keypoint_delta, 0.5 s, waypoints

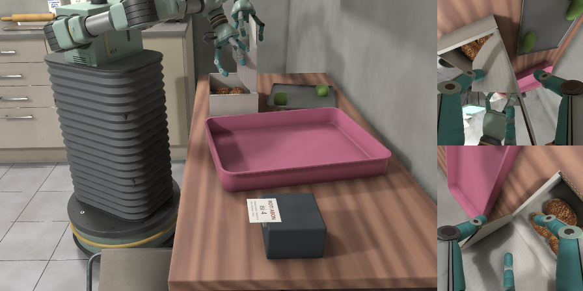R 64 376 1311, 40 82 -41, -16 50 85, 93, tips 0 -53 147, 46 26 146, -52 26 146. L 103 323 1497, 12 80 -59, 97 2 23, 92, tips 0 53 146, 48 -29 147, -46 -26 146. Base. Camera 1347, -1 46 89, 100 2 0

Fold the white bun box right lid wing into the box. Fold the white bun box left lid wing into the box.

R481505502519501517497498502t500501500i500501500m506501500 L491506495473471445478501519t500500500i495502500m500500500 B500500500
